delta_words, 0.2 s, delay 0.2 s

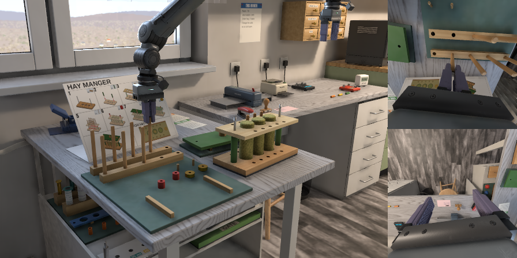R 605 101 1667, 0 100 0, -71 0 -71, 94. L -156 345 1207, 0 100 0, -85 0 -53, 11. Base. Camera 1253, 0 30 95, 100 0 0

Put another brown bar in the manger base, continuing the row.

R left 1 near 1 tipaway 0 L right 21 up 73 away 1 tipaway 0 close 11 B500500500
